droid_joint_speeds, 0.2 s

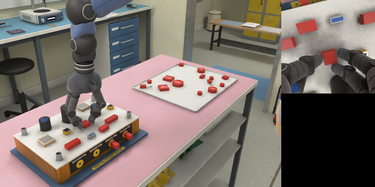R joints 87 13 -108 91 -67 -5 98, 742 88 102, 3 7 -100, 33 94 7, 20, tips 0 -22 176, 15 25 178, -15 17 177. Torso joints 901. Base. Camera 108 608 616, 54 -70 -46, -79 -61 0

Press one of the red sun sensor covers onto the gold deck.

[0.07, 0.06, 0.07, 0.10, -0.08, 0.03, 0.09, 0.77, 0.000, -0.024, 0.000, 0.000, 0.004, 0.000, 0.000, 0.059, 0.005, 0.000, 0.000, 0.000, 0.00]
